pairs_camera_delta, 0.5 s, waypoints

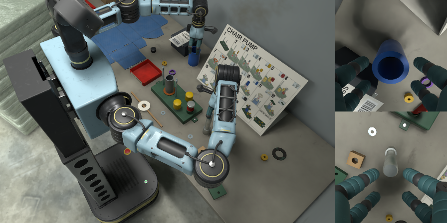R 187 8 999, -1 55 83, 44 -75 50, 30, tips 18 -23 131, 19 23 131, -19 23 131, -19 -23 131. L 138 -323 1281, 0 55 83, -25 81 -53, 57, tips 18 37 131, 19 -37 131, -19 -37 131, -19 36 131. Base. Camera 999, 0 -55 -83

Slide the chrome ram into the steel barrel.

R: position x=+0 y=+12 z=+17 grip=-12 thumb thumb_x=+0 thumb_y=+2 thumb_z=+1 index index_x=+0 index_y=-8 index_z=+1 middle middle_x=+0 middle_y=-6 middle_z=+0 ring ring_x=+0 ring_y=+9 ring_z=+1 | L: position x=+0 y=+0 z=+0 grip=+1 thumb thumb_x=+0 thumb_y=+0 thumb_z=+0 index index_x=+0 index_y=+0 index_z=+0 middle middle_x=+0 middle_y=+0 middle_z=+0 ring ring_x=+0 ring_y=+0 ring_z=+0 | base forward=+0 left=+0 turn_left=+0.0
